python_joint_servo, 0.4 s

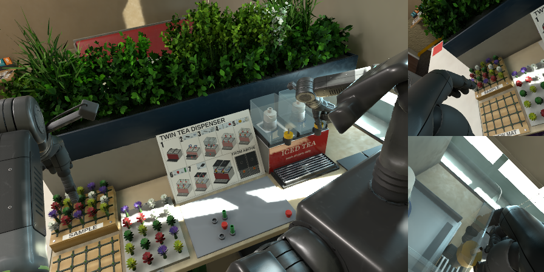R joints 112 53 -124 92 74 -98 132, 471 -440 1015, 0 -2 -100, -11 -99 2, 5, tips -2 33 124, 32 62 125, 7 45 69, -10 41 62, -22 41 56. L joints 10 114 21 94 111 -80 12, 377 463 1314, 0 0 -100, -100 0 0, 96, tips 15 12 123, 21 -106 124, 4 -106 125, -13 -107 122, -28 -104 102. Torso joints 345. Base. Camera -143 393 1670, 74 -36 -56, -51 -85 -13
right.servo_j([1.957, 0.921, -2.173, 1.599, 1.296, -1.712, 2.300])
right.gripper.move(0.005)
right.move_thumb(-0.002, 0.033, 0.124)
right.move_index(0.032, 0.062, 0.125)
right.move_middle(0.007, 0.045, 0.069)
right.move_ring(-0.010, 0.041, 0.062)
right.move_little(-0.022, 0.041, 0.056)
left.servo_j([0.176, 1.987, 0.359, 1.632, 1.934, -1.400, 0.203])
left.gripper.move(0.096)
left.move_thumb(0.015, 0.012, 0.123)
left.move_index(0.021, -0.106, 0.124)
left.move_middle(0.004, -0.106, 0.125)
left.move_ring(-0.013, -0.107, 0.122)
left.move_little(-0.028, -0.104, 0.102)
torso.move(0.345)
base.move(0.000, 0.000, 0.000)

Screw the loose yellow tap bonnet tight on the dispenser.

right.servo_j([1.957, 0.919, -2.172, 1.596, 1.296, -1.711, 2.297])
right.gripper.move(0.000)
right.move_thumb(0.018, 0.044, 0.121)
right.move_index(0.021, 0.049, 0.120)
left.servo_j([0.174, 1.988, 0.359, 1.631, 1.934, -1.399, 0.202])
